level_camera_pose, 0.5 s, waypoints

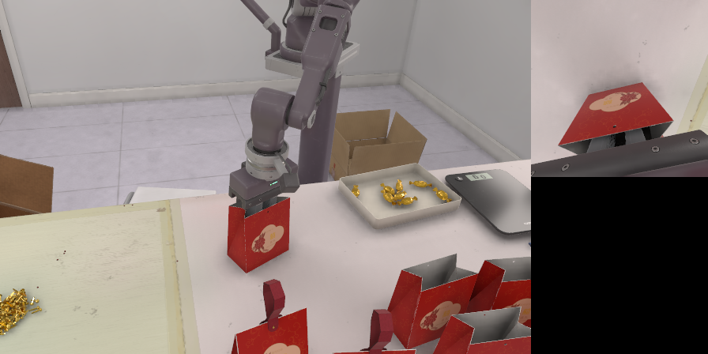R 6 531 623, -5 100 6, -78 0 -63, 15. Camera 581, 2 55 84, 100 -3 0
R501633406495600506422500437015

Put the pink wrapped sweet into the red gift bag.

R501633406496600505422500437022
